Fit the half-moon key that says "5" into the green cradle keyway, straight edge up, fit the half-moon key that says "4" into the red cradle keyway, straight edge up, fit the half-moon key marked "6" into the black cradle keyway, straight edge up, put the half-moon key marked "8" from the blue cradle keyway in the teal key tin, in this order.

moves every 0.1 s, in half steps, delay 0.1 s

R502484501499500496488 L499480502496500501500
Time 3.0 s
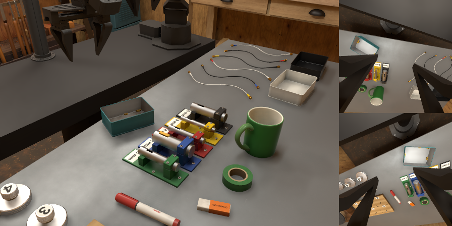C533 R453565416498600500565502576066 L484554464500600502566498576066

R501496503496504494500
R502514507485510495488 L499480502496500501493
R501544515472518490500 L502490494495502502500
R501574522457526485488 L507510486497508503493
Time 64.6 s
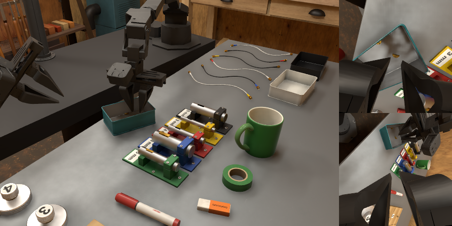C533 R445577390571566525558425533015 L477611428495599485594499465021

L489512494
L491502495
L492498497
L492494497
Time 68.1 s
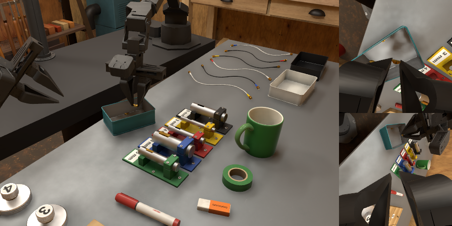C533 R445577390571566525558425532015 L477603429492598482597503475015

R519482511499494497500 L506426489488418542500
R538478526496488501500 L504432489493410546500
R567470551494478504500 L502434488496408549500
R589464573492468506500 L501434490499408551500
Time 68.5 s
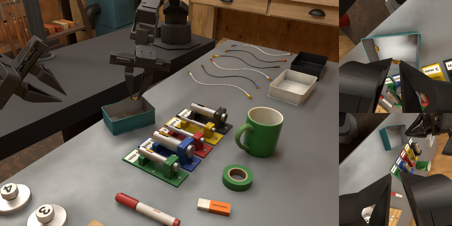C533 R449576393568568528558427535015 L477599428481595475594525523015

R603458586490460505500 L501432490503408552500
R608456592490458505500 L502432488505408554500
R606462592492460504500 L504432489506408555500
R599472587492464504500 L505434487508408556500
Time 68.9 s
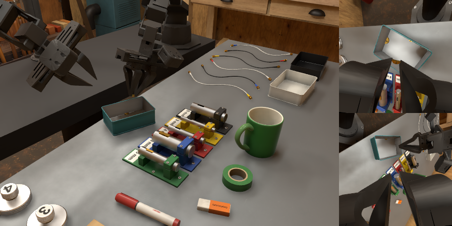C533 R464572406557573538553432550015 L477596428470590468559544568015

R583496577496472501500 L504434489510408556500
R566518567 L504434489512410557500
R543536553499492497500 L506432489514410558500
R529540540499496497500 L506432489515412560500
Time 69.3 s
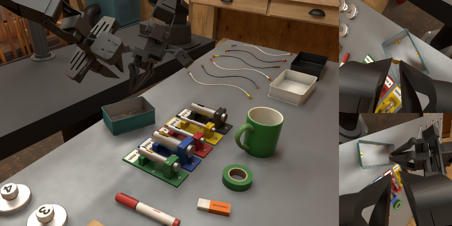C533 R474577417550575543549434558015 L476593427462584461502543590015

R521526526 L508432490517412561500
R514510515 L508434490519414562500
R509498510 L508434490521414562500
L507436492519420562500
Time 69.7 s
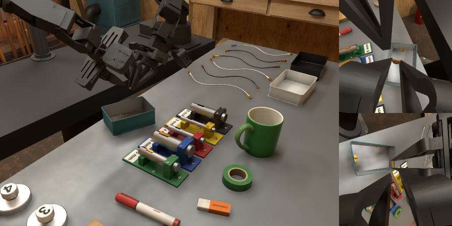C533 R477582420550575543548435558015 L477590426457577453447520582015

L507438492513432553500
L507440492509448541500
L506446494502468526500
hold
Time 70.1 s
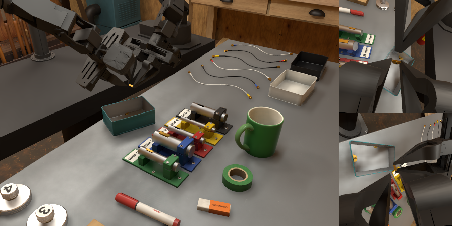C533 R477582420550575543549435558015 L477588425455572448421495562015

L506450496494492506500
hold
hold
R509488510499500497500
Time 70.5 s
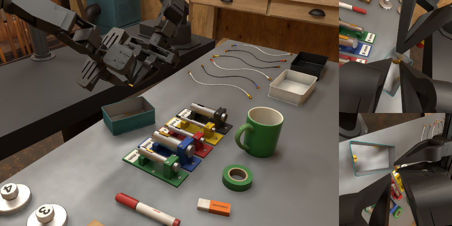C533 R477582420550575543549435558015 L477588426454572447420493559015

R514488513497500497500
R518490517494500498500
R519488519
R517490519
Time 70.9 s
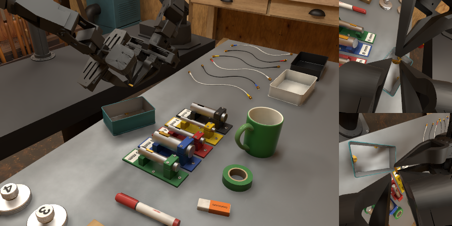C533 R477583422548577541550437560015 L477588426454572447420493559015

R516492516
R514490513
R515488512
hold
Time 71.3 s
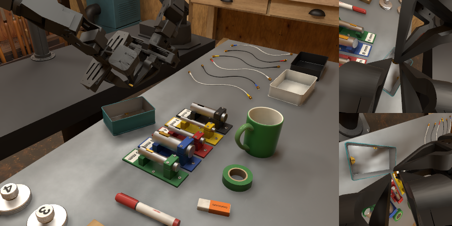C533 R478585423548578541550438560015 L477588426454572447420493559015

hold
hold
R512482508
hold
hold
R512482508
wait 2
R510482508502500494485
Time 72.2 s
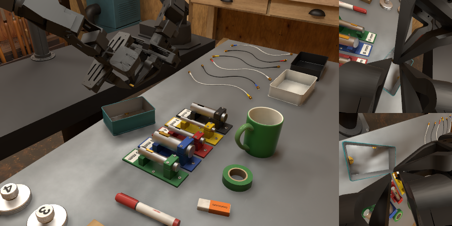C533 R479586423549577541550437560015 L477588426455572447420493559015

hold
hold
hold
hold
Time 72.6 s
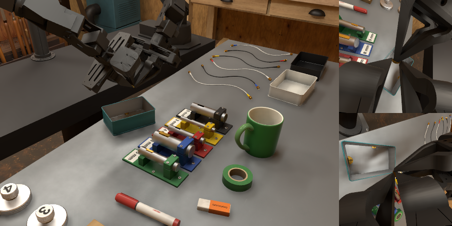C533 R479586423549577541550437560003 L478588426455572447420493559015

hold
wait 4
L498452495490498503513
R509482510
hold
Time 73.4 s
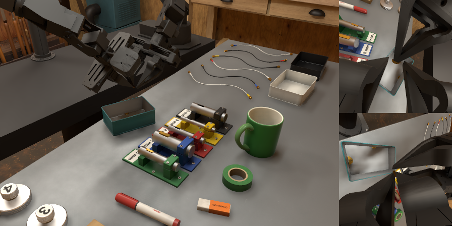C533 R479586423549577541550437559003 L478588425455572447420493559028

R509480505 L501452498491500501500
R509466499501500492500 L507448504
R511454491 L519440513494500500500
R523460483496498494500 L534428529496498499500
R540472469487496500500 L552422545497496497500
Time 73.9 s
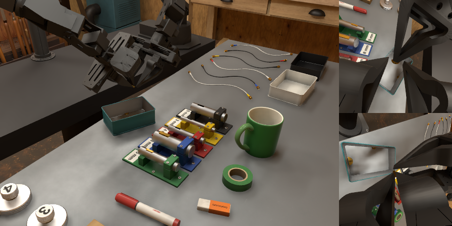C533 R479586423548578541550437560003 L478587427454572448420492560028

R568490456477492505500 L566424565502494494500
R588508448466488514500 L573432582510492491500
R602512449457484515500 L579444597515490486500
R608514450450486517500 L580454606518490485500
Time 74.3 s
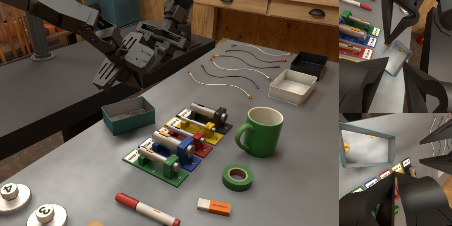C533 R488587418541585533550449570003 L487581437458577451418492557028

R599524454443490518500 L582462611519490483500
R585532462440494520500 L582468611520488484500
R562536473448498516500 L578472605519488483500
R544530481458500511500 L569474594516490484500
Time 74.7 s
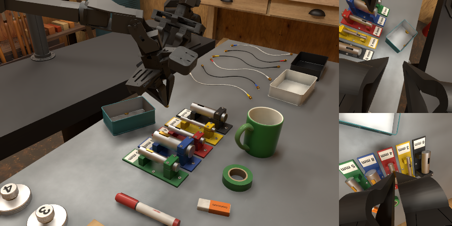C533 R503596409526597504551483584003 L501579457469587462414491551028

R527520490473502505500 L551474568510494489500
R515510494 L534476541504496493500
R509498499 L519476519499496496500
hold
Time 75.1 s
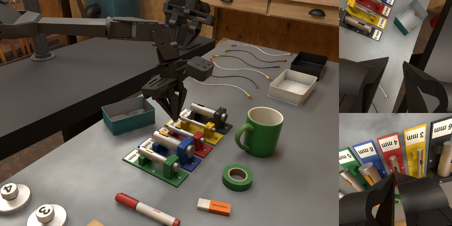C533 R505602407521598493552495585003 L507579465474591468413492548028

R505484504499500496500 L505476504
R503484503
hold
hold
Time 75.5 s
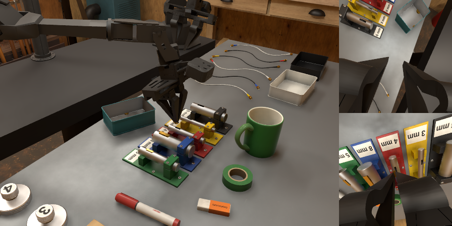C533 R505602407521597493552495585003 L508579466475592469413492548028

R503490497501502496500
R504498493
R505502491501504496500
R505500491
R509494492
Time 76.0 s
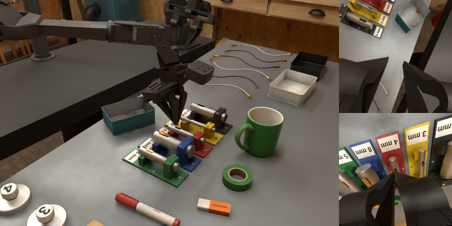C533 R505604407521597493553495585003 L508579466475592469413492548028

R513488494502502494500
R516484495
R518480496
R520482496
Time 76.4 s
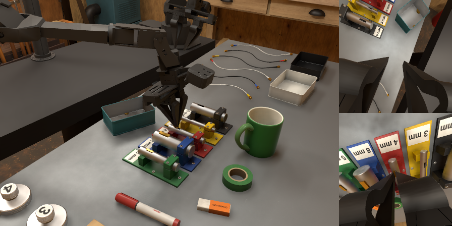C533 R506605407521597493553494585003 L508579466475592469413492548028

R516482495499500496500
R510476497
R503472497
R501470498
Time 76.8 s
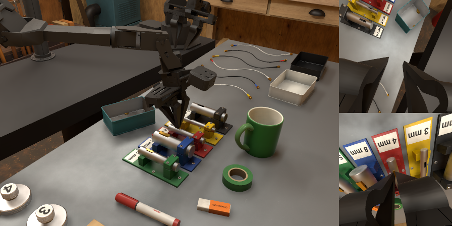C533 R507606407521598493553495585003 L508579466475592469413492548028

hold
hold
R501468496502500494515
R503466497
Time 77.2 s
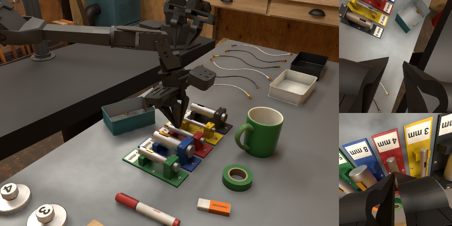C533 R506607407521598493553495585017 L508579466475592469413492548028

R506464496500500494500
R508456494
R513436494499500489500
R518414496501500485500
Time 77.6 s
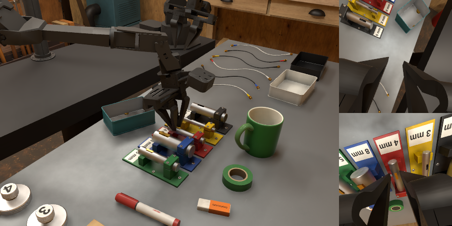C533 R505607407520598493553495585018 L508579466475592469413492548028

R520402496
R520398496501498485500
R516408497501498485500
hold
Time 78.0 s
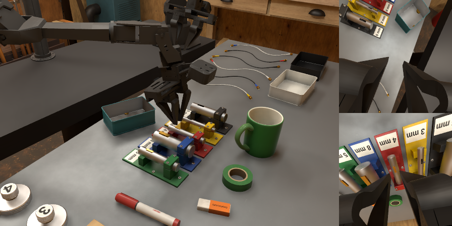C533 R506601407521598493552495585018 L508579466475592469413492548028

hold
hold
R496438505503504491500 L489486483492508499497
R474434514507510492505 L471496469492518499500
